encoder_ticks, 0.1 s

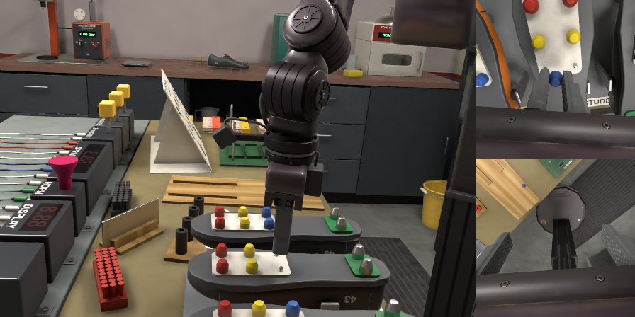R joints 148 12 -101 98 -84 56 174, 376 24 589, 0 0 -100, 0 -100 0, 110. L joints 6 109 -103 72 8 36 116, 36 757 178, 0 0 -100, 43 -90 0, 15. Torso joints 937. Base. Camera -238 1269 487, 54 -78 -32, -81 -58 5
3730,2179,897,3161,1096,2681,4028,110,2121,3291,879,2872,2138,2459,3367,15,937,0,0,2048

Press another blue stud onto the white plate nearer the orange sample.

3730,2180,896,3161,1096,2681,4027,110,2139,3255,842,2820,2164,2469,3383,0,937,0,0,2048
